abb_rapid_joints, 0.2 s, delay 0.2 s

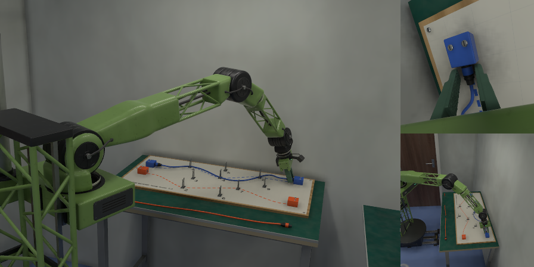R joints 6 76 57 -18 28 -102, 1177 -153 22, 32 -18 -93, -90 -36 -24, 27. Torso joints 833. Base. Camera -688 -1058 859, 75 59 -29, 63 -78 4
MoveAbsJ [6.0,76.4,57.2,-17.6,27.9,-101.8], vmax, fine, tool0;
g_MoveTo 27.4;
Set_torso [833.0];
Set_base [0.0,0.0,0.0];

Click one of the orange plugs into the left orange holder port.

MoveAbsJ [5.9,74.7,59.6,-18.1,27.2,-101.2], vmax, fine, tool0;
g_MoveTo 31.6;
